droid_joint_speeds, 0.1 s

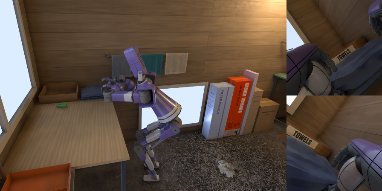R joints 43 41 14 128 28 -59 20, 576 -341 63, 64 -3 -77, 76 -4 64, 44, tips 15 17 124, 21 76 125, 4 77 125, -13 77 122. L joints 119 -6 -93 108 6 -110 95, 516 -168 63, 64 -3 -77, -77 4 -64, 44, tips 15 -17 125, 21 -77 126, 4 -76 125, -13 -77 122. Torso joints 254. Base. Camera 26 1645 837, 5 -91 -40, -100 -6 2

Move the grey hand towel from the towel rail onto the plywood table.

[0.04, -0.01, -0.04, -0.01, -0.02, -0.01, 0.01, 0.54, 0.000, 0.000, 0.000, 0.000, 0.000, 0.000, 0.000, 0.000, 0.000, 0.000, 0.000, 0.000, -0.02, 0.01, -0.02, 0.00, -0.02, 0.01, 0.01, 0.54, 0.000, 0.000, 0.000, 0.000, 0.000, 0.000, 0.000, 0.000, 0.000, 0.000, 0.000, 0.000, 0.000, 0.000, 0.000, 0.00]
